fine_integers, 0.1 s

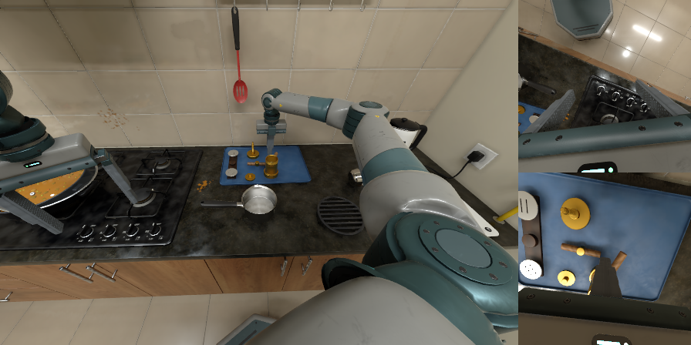R 678 -472 88, 0 0 -100, -50 -87 0, 0. L 505 132 281, 0 0 -100, 0 100 0, 128. Head -33 43. Camera 126 -46 604, 61 -40 -69, -55 -84 0
67817,-47248,8770,-30341,8118,-55,0,50528,13187,28054,6,-31386,-17,12800,-5804,7515

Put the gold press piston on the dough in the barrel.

67648,-46708,10209,-30342,8123,-51,3100,50519,13137,28071,-1,-31390,-24,12800,-5796,7515
